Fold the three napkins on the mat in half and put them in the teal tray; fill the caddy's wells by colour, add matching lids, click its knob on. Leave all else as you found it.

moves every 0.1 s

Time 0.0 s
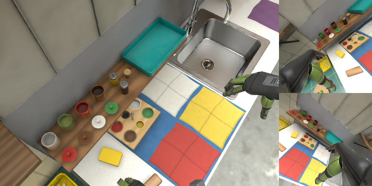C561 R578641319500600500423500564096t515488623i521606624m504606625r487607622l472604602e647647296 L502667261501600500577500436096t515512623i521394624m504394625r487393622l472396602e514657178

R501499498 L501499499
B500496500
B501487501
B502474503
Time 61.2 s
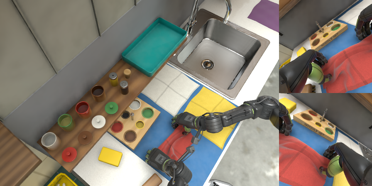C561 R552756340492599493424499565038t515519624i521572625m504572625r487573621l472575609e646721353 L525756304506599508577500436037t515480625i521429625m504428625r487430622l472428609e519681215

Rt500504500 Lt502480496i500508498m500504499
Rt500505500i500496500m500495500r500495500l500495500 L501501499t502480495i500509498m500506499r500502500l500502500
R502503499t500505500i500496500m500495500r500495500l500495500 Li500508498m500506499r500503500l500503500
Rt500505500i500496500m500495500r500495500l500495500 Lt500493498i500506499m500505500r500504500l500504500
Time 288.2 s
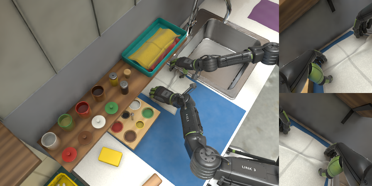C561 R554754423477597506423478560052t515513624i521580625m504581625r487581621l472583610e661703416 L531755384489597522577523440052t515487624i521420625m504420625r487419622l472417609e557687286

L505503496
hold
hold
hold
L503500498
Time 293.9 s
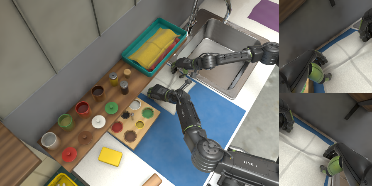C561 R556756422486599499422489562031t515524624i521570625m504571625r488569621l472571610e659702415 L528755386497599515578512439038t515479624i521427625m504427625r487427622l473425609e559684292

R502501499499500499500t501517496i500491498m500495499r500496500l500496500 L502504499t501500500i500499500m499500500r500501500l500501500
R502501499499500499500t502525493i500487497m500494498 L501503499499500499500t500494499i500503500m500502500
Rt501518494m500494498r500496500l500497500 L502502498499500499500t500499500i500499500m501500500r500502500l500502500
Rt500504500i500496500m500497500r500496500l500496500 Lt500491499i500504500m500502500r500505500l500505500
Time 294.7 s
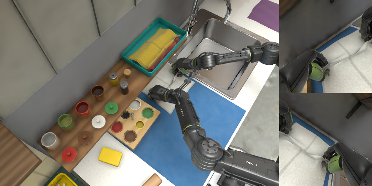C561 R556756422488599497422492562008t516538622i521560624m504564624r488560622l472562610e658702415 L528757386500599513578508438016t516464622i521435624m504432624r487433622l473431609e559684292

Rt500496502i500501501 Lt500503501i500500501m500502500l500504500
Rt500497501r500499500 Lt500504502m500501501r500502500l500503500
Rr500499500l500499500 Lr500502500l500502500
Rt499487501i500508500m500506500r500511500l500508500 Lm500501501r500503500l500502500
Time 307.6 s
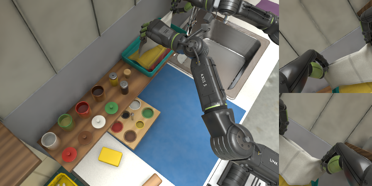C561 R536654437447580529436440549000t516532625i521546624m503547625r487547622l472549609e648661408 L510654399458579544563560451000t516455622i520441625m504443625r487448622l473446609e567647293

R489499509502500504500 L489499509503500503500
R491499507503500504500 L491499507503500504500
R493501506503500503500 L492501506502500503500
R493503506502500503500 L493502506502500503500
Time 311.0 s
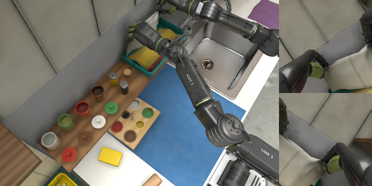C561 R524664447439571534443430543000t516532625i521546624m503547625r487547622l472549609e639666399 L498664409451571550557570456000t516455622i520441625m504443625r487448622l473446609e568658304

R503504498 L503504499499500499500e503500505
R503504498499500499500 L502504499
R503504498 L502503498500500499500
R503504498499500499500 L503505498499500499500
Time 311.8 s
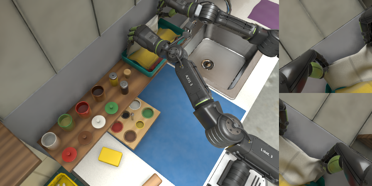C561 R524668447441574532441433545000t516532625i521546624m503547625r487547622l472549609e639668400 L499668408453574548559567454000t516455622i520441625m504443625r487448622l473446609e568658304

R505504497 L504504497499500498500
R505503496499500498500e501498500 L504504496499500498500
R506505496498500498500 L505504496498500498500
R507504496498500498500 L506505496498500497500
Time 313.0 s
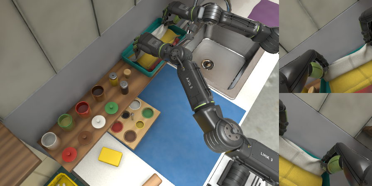C561 R531677442455586522431450553000t516532625i521546624m503547625r487547622l472549609e643669405 L505677403467586538569549447000t516455622i520441625m504443625r487448622l473446609e566657300

R510508493496500494500 L509508493496500495500
R509508492496500495500 L509508493496500495500
R509507493496500495500 L509507493496500495500
R508506494496500495500 L508506494496500495500
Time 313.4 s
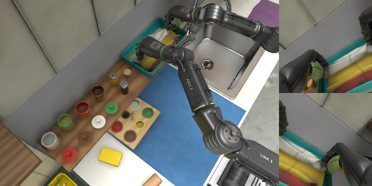C561 R534681439462591517428459556000t516532625i521546624m503547625r487547622l472549609e644669406 L509681400474591532572541444000t516455622i520441625m504443625r487448622l473446609e565657298

R508505495496500495500 L508505495497500495500
R508505495496500495500 L508506495497500495500
R507505495496500496500 L507506494496500495500
R506505495497500496500 L506504495496500496500
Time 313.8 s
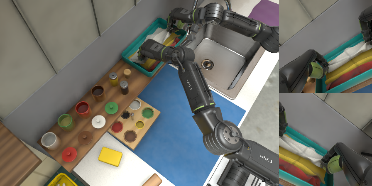C561 R537684437468594512425467558000t516532625i521546624m503547625r487547622l472549609e644669406 L511684399480594528575533443000t516455622i520441625m504443625r487448622l473446609e565657298

R506504495498500496500 L506503496497500497500
R505502496498500497500 L505502497498500497500
R504501498 L503501497
R503500498499500499500
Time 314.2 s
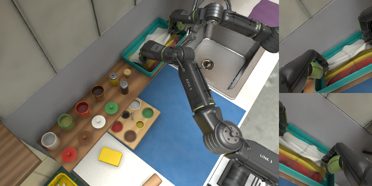C561 R538685436472595509424472558000t516532625i521546624m503547625r487547622l472549609e644669406 L513686398484595525576528442000t516455622i520441625m504443625r487448622l473446609e565657298

L502500498
hold
hold
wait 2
R502499499 L501498499
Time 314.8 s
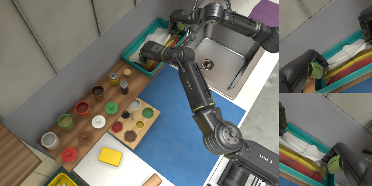C561 R538685436472596509424473559000t516532625i521546624m503547625r487547622l472549609e643669406 L513686397484595525576528442000t516455622i520441625m504443625r487448622l473446609e565658298

L501498500
hold
hold
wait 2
R503499498 L502499497
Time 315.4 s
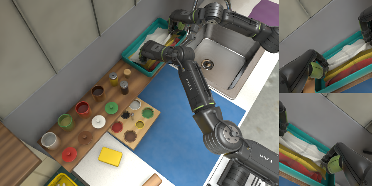C561 R538685436472596509424473559000t516532625i521546624m503547625r487547622l472549609e643669406 L513686398484595525576528442000t516455622i520441625m504443625r487448622l473446609e565658298

R504499497 L503499497499500499500
R506499497 L505499496
R506499497499500499500 L506499496e501497500
R507500497 L505499495499500499500
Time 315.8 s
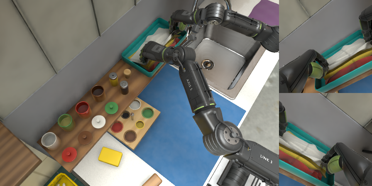C561 R540686435473596508424473559000t516532625i521546624m503547625r487547622l472549609e645669407 L514686397485596524576527441000t516455622i520441625m504443625r487448622l473446609e565657297

R506499495499500499500e500498500 L505499494
R506499496499500499500e502496501 L505499495499500499500
R506499496499500499500e502498501 L505500496
R505499497e500501500 L505499496500500499500
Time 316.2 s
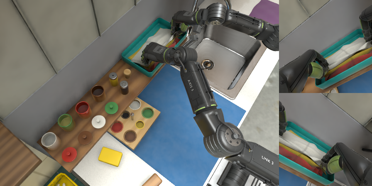C561 R542686433474596507423475559000t516532625i521546624m503547625r487547622l472549609e647668409 L516686395486596523577525441000t516455622i520441625m504443625r487448622l473446609e564655296

R504500497 L504500496
R503499498500500499500
hold
hold
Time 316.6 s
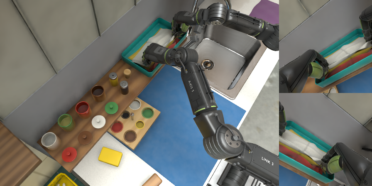C561 R543686433475597507423476559000t516532625i521546624m503547625r487547622l472549609e647669409 L516686394487596523577525441000t516455622i520441625m504443625r487448622l473446609e564655294

R502499499
Lt502483492i500515495
R502498499t501521493i499494497m501499498r500504500l499504501 L502497499t501490496i501510496m500504498r500498500l499498500
R502496499t500509497i500507500m501508499r500511500l501507500 L502496499t500503500i501502498m500498499r500493500l500493500
Rt499499500i500513502m500512500r500514501l501512500 Lt499513502i500496500m500494500r501491500l500494500
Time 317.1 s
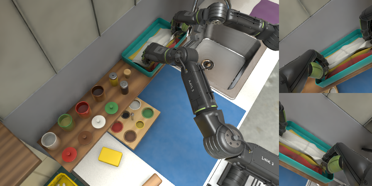C561 R543685433475597507423476559000t516535624i521549625m503550625r487551622l472553610e647668409 L517686394487596523577525441000t516456622i521441625m504442625r487445622l472443609e564655295

Rt499495500i500515500m501514500r500509500l500511500 Lt499515502i500495500m500494500r500491500l500493500
Ri500512500r500507500l500507500 L501498499t499511502i500495501r500495500l500494500
Ri500505500l500505500 Lt500504501m500499500
R502497498t500499500r500503500 L502497499
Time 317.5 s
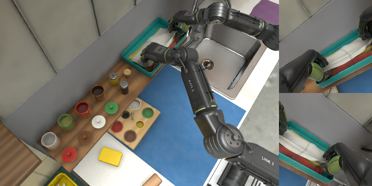C561 R543685433475597507423476559019t515530624i521564625m504563625r487562622l473564609e647668409 L516685394487596523577525441019t515470624i521437625m504436625r487437621l473435609e564655295

R502494498r500502500 L502494498r500499500
R502491498l500501500 L503492498
R503491498l500501500 L503490498m500499500l500499500
R503490498 L503489498t500501500
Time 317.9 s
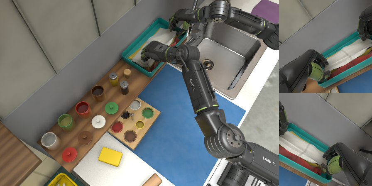C561 R543682433475597507423476559019t515530624i521564626m504564625r487564622l473566609e646667408 L517682394487596523577525441019t515470624i521437625m504436625r487436622l473434609e564654295

R503489499 L503489498i500499500
R503489498 L503490498
R503489498t500499501i500501500r500501500l500501500 L503490498r500499500
R503490498 L503489498
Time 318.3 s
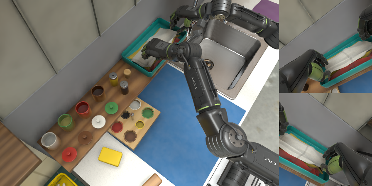C561 R544677432475597507423476559020t515529625i521564626m504564625r487565622l473567609e646664407 L517678393487596523577525441020t515471624i521436625m504436625r487435622l473433609e565652295

R503491498t500499500m500501500 L502490498
R503492499 L502492499
R502493499 L502493499
hold
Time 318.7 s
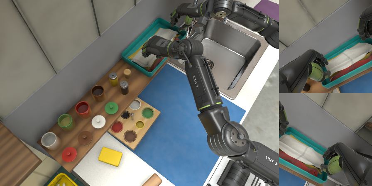C561 R544675432475597507423476559021t515529624i521565626m504565625r487565622l472567609e646663407 L518675393487596523577525441020t515471624i521436625m504436625r487435622l473433609e566651295

hold
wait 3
Rt500496501i500506501m500502501r500499499
Rt500484503i501520503m500513503r501489493l501495498
Rt500470501i502531501m501527502r502475473l505480488
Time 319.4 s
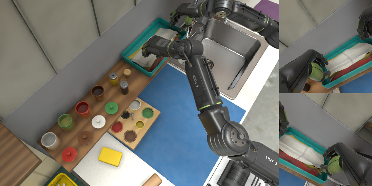C561 R544675432475597507423476559026t515526625i521569626m504566626r487564621l473567609e646663407 L518675393487596523577525441020t515471624i521436625m504436625r487435622l473433609e566651295

Rt501466498i502529498m502534500r502477458l507471468
R502498499t501475496i502521496m502528498r501490459l505479459
Rl501494469
Rr500501488l500501483
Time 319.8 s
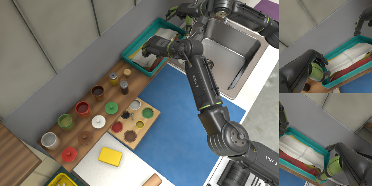C561 R544675432475597507423476559096t515489623i523603625m506605626r490540572l479538567e646663407 L518675393487596523577525441020t515471624i521436625m504436625r487435622l473433609e566651295

Rl500501495
Rr500500498
Rr500500499l500500498 Lt500505501i500494502m500497501r500501500
Lt500517503i501480503m500487503r501512493l501504499
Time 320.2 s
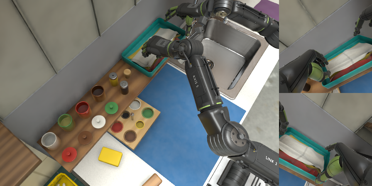C561 R544675432475597507423476559096t516488623i524604625m506606626r490540567l479539562e646663407 L518675393487596523577525441021t515471624i521435626m504436625r487435622l473433609e566651295

Lt500531501i502471501m501472502r502523475l505520488
Lt500534498i502468497m502466500r503524455l507529468
Lt500524496i502478496m502472498r502511457l505521459
Lr501502476l501506466
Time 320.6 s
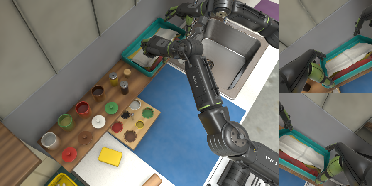C561 R544675432475597507423476559096t516488623i524604625m506606626r490540566l478539560e646663407 L518675393487596523577525441095t515508624i523397625m506399627r490462577l479463578e566651295

Lr500497492
Lr500499496
Rt500502501i500499500m500498500 L502499498t500499500m500500499l500500498
R502499498501499500500i500499500 L504499496499501501500t500493502i500503501m500504500r500500497l500500498
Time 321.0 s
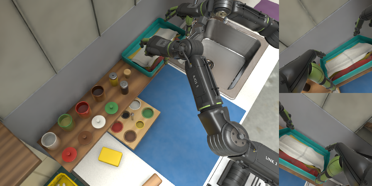C561 R544675432475597507423476559096t515488623i524603625m506606626r490540566l478539560e646663407 L518675393487596523577525441096t515511623i524394624m506394626r490460567l479461561e566651295

R503498497502498499500t500504501i500499500m500496499 L507499492498502502500t500497501i500504501m500504500r500500499l500500499
R504497496503496498500t500507502i500499500m500497500r500500499l501500499 L511499488496504503500t500493502r500500499
R505496495504494498500t499504501i501501499m500497500l501500500 L514499483495506504500t500499500i500503500m500503500
R506495493505493497500t500505501i500504499 L517499480494507505500t500494501i500503501
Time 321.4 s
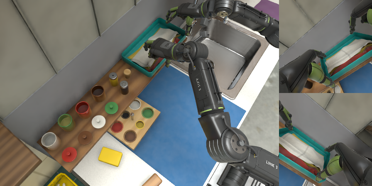C561 R545674431477597510419476553089t515494625i523596627m506602625r490540566l479539559e647662407 L522675388484597519572525435091t515505625i524399625m506398626r491460566l479461559e564650289

R507495492506492496500t500511502i500501500m500494501r500501498l500501498 L518499478493508505500t500500499i500503500m500503500e497493480
R507495492507491495500t500501499i500503498m500496499r500500501l500501500 L518499478492509506500t500498501i500503501
R508495492508490495500t500500499i500501499m500496500r500500501 L518499479492510506500t500490501i500506500m500506500r500500497l500499498
R508495491508489495500l500500501 L515499481492510506500t500498500i500499500m500501500r499500500l501500500
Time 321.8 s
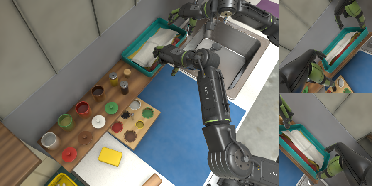C561 R547672428482597517411477539083t515499625i523596627m506597625r490540566l479540559e648661408 L529675379476597511560523423083t515501626i524404626m506402626r491460565l479461559e562647279

R507496491508489495500t500502499i501497498m500496500 L512499483492509505500t500492500i500502500m500503500r499500499l500500499
R507496492508489495500t500504501i501506499m500497500r500500499 L510502485493509505500t500506499i500498500m500501500r500500502l500500501
R507496492508489496500t500512501i500501500m500494500r500500497l501500498 L509504487494510506500t500497500i500504500m500505499r500500499l500500499
R506497492507489496500t500502500i500499499m500497500r500500501l501500500e503496501 L507507488494510507500t500502499i500501499m501503500r500500501l500500501
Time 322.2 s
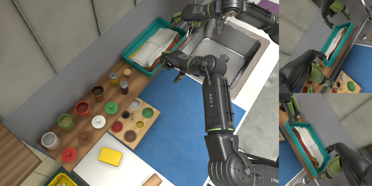C561 R550671425485596525405479523080t515501625i524599626m506593625r490540566l478539559e650661409 L532676373470595505548520415080t515499626i524404626m506405626r490460565l478461559e562647272

R505498493507490496500i500500499m500499500r500500501 L507511487494510507500i500501499m501503500r500500501
R505498493507490497500t500506500i500498500m500495500r500500499l500500499 L507515487494511507500t500501499i500502499
R505500493507490498500t500501499i500495499m500498500r500500501l500500501 L506518488495511508500t500498500i500502500m500503500e497506486
R504501493507490499500t500502500i500499500m500498500r500500501l500499500 L505519489495511508500t500488501i500506501m500508500r500499498l501500498
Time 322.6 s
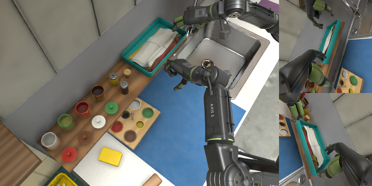C561 R551670422485593535402483503068t515508625i524594626m506588626r490540565l479539559e651660411 L535683367458591503529516406075t515498625i524408625m507409625r490460566l478461560e560649266

R504501492508489499500t500508499i500496500m500495499r500501498l500500499 L504519489496511508500t500498500i500502500m500501500r500499500l501500500
R503502491509488499500t500499500i500498500m500499500r500501500l501500500 L503521490496511508500t500492500i500506500m500504500r500500499l501500499
R503502492509487500500t500498500i500492499m500499500r500500501l500500501 L502521490496511508500t500502499i500503500m500501500r500501501l500500501
R503503492509486500500t500501500i500501500m500499500r500500501l500500501 L501519491497510507500t500498500i500501500m500504500
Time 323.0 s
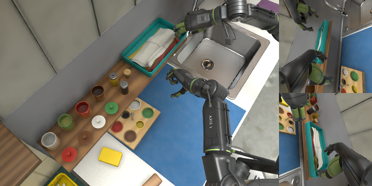C561 R552671419479587544403485483064t515509625i523589626m506586625r490541566l479539559e654662413 L535692362448585505511513401062t515490625i524413626m507414625r490460565l479461559e559653259

R503503491509486501500t500500499i500499500m500499500 L500518493497510507500t500503500i500500499m500499500r500500501
R503503491509487501500t500502500i500498500m500498500 L499517495497510507500t500502500m500499500
R503503491510487501500t500509499i500492499m500494499r500500498l501500498 L498516496498510507500
R503503491510486502500t499500500i500498499m500499500r500500501l501500500 L496517496498510507500i500500501e498509493
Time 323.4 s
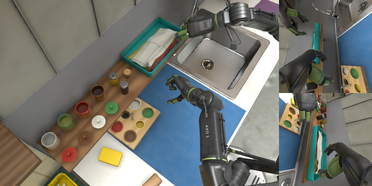C561 R552673415468580551409488461057t515512624i524586626m506583625r490541565l479539559e657665416 L534700360440579511494509401064t515493625i524414625m507414625r490460566l479461559e558658255

R502503491509486502500t500499500m501500500l500500501 L495518495499510508500e499508492
R502503492508487502500i500499500r500500501 L495519496499510508500
R502503492508488502500t500499500i500499500 L495519496499510507500
R502503493508489501500t500505500i500496500m500498500r500500499l500500499 L494518497499510507500
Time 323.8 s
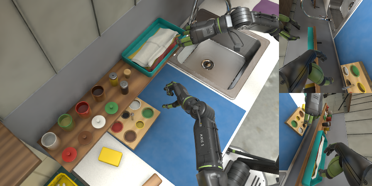C561 R552674412455571553419492442057t515511624i523584625m507583625r490541566l478539560e659668418 L531708358433572519478505403065t515493625i524413626m507414625r490460566l479461559e557662251

R502504494507489501500t500502500i500496500r500499500l501500500 L494518498500510507500
R502503494506490502500t500508499i500496500m499496499r500500499l501500499 L494516498500509507500
R502502495506492501500t500501500m500498500r500500501l501500500 L495514498500508506500
R501501496505493501500t500506500i500497500m500497500r500500499 L497512498500507505500
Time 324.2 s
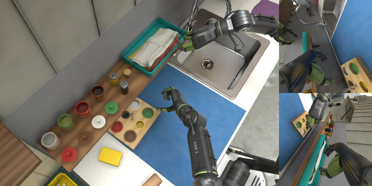C561 R552675410446566553428497431048t515517624i523580625m506580624r490540566l479539559e661671420 L528715358430566527466502406065t515493625i524414626m507414625r490460566l479461559e557667248

R501501496504494501500t500499501i500500501m500501501r500500501l500500501 L497510499500506504500
R502501497502496501500t500498500i500499500m500499500 L498506499500504503500
R502500499501498501500 L499503499500502502500
R502499500501499500500m500499500 L501501500500501501500
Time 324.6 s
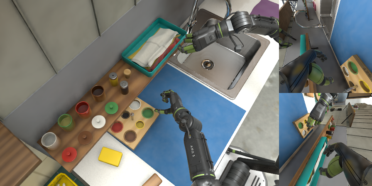C561 R551676408441562552433500426048t515516624i523579625m506578625r490540566l479539560e661672420 L526719358429562533458500409065t515493625i524414626m507414625r490460566l479461559e557669247

hold
hold
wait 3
L502498501
hold
